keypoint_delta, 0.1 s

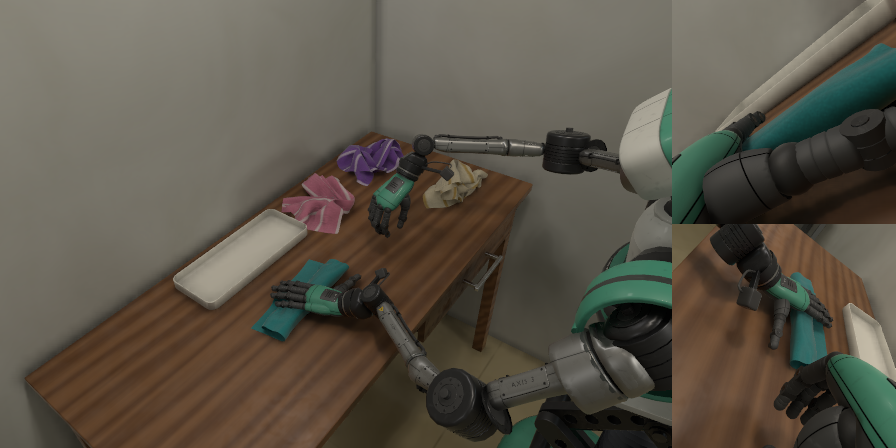R 114 845 1041, 1 100 0, -79 1 -61, 32, tips 15 23 124, 21 70 125, 4 71 125, -12 71 122, -27 72 109. L -97 967 868, -40 90 17, 82 43 -39, 96, tips 122 -2 32, 26 -144 97, 4 -153 102, -18 -145 98, -40 -123 85. Base. Camera 1708, -2 62 78, 100 4 0

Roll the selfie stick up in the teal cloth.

R500500500503500503496501497t500500500i500501500m500501500r500500500l500501500 L498502500501501501501501501t500501499i500501501m500501500r500500500l500501501
